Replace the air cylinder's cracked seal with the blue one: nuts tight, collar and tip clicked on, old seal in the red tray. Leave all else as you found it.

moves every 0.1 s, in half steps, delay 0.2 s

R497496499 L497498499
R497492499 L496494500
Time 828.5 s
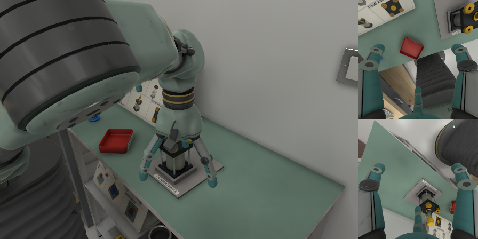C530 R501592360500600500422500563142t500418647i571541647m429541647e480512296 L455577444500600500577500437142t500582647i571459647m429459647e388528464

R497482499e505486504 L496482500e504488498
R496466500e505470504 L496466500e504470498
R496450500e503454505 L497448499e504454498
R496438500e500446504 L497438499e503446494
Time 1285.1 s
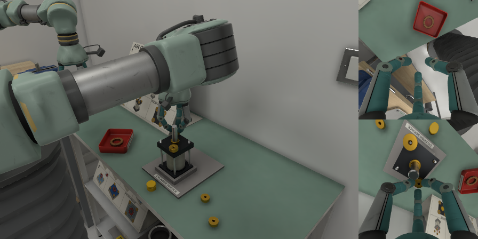C530 R498604420500600499416501554017t500484646i514508647m484508647e512528352 L417586456500600499570500428034t500525646i521487647m478487647e349528474

R499508498502416499500
R501516497500464500500
R500514496500530500500
R500508496500584500500
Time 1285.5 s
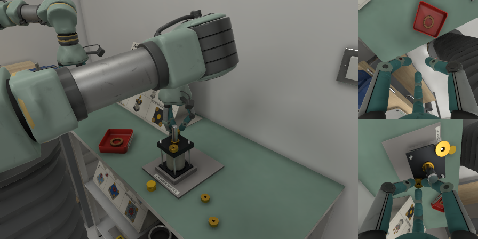C530 R498605420500600500400500502017t500484646i514508646m486508646e511527353 L417586456500600499570500428034t500525646i521487647m478487647e349528474

R500508496500616500500
R500506496498626501500
R502506495498628501500
R500504496498622501500
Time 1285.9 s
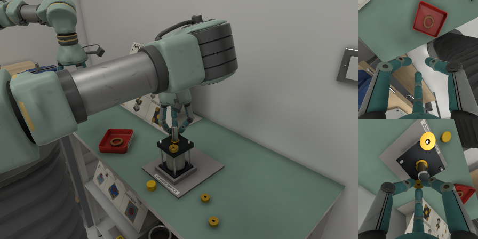C530 R498605420500600501417500556017t500484647i515508646m487509646e512529352 L416586456500600499570500428034t500525646i521487647m478487647e349528474

R500496496499586498500i499501500m498499501
R500488496500538500500
R500488496500474500500
R500490496500422500500
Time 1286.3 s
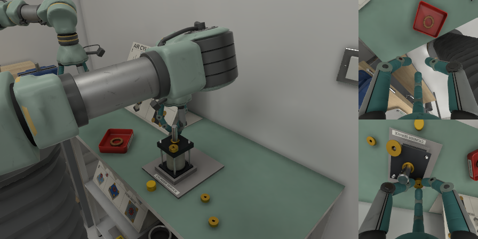C530 R498605420500600500458500591017t500484647i515508646m485509647e512531352 L417586456500600499570500428034t500525646i521487647m478487647e349528474

R500494496500388500500m501500500
R498494496500376500500
R500496496500374500500
R499498498501380502500
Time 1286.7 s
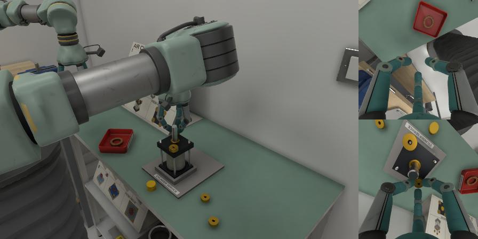C530 R498604420500600500416501554017t500484647i514509646m485508647e512528352 L417586456500600499570500428034t500525646i521487647m478487647e349528474

R501498497501416502500
hold
hold
hold
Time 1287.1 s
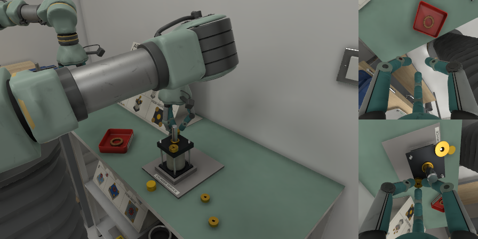C530 R498604420500600500400500501017t500484647i514509646m486508647e512527352 L417586456500600499570500428034t500525646i521487647m478487647e349528474

hold
R498508496
R498516496500506500500
R498516496500542500500
R500510496499584498500
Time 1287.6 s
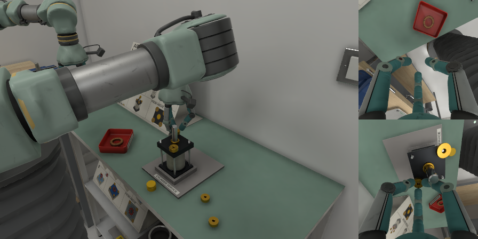C530 R498605420500600500400500501017t500484647i514509646m486508647e512527352 L417586456500600499570500428034t500525646i521487647m478487647e349528474

R502508495499614498500
R502508495497626499500m498500501
R502508495498628501500m497500502
R502506495498622501500
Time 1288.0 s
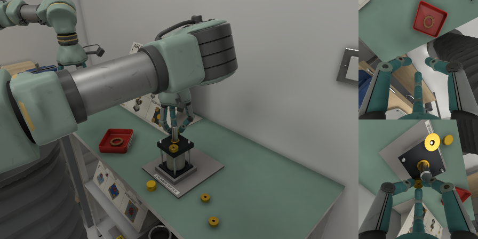C530 R498605420501600500417500556016t500484647i515509646m488508645e512530352 L416586456500600499570500428034t500525646i521487647m478487647e349528474

R501498493500586500500m496500502
R501490493500538500500i499499500m495500502
R500488496500472500500m495500502
R500490496500420500500
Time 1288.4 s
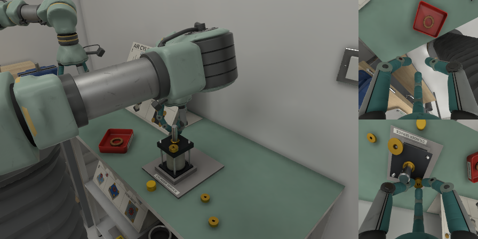C530 R498605420500600500458500591017t500484647i515509647m487509646e513532352 L417586456500600499570500428034t500525646i521487647m478487647e349528474

R498494496500388500500m501500500
R498496496500376500500m502500499
R499496498500374500500i500501500
R501498497500380500500
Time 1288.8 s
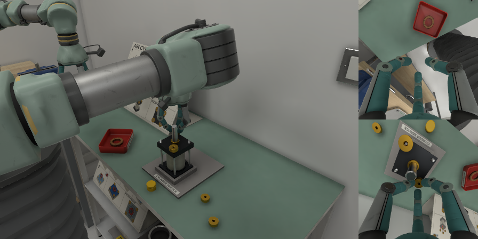C530 R498604420500600500421500562018t500484647i514508646m484508648e512529352 L417586456500600499570500428034t500525646i521487647m478487647e349528474

R501508497500416500500m501500500
R500516496500464500500
R498514496500530500500
R500510496500582500500
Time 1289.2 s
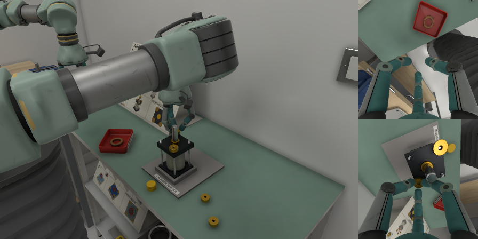C530 R498605420500600500400500503017t500484647i514508646m485508647e512528352 L417586456500600499570500428034t500525646i521487647m478487647e349528474

R500508496500616500500
R502508495498626501500
R500508496498630501500m498500501
R500508496498622501500e499516503
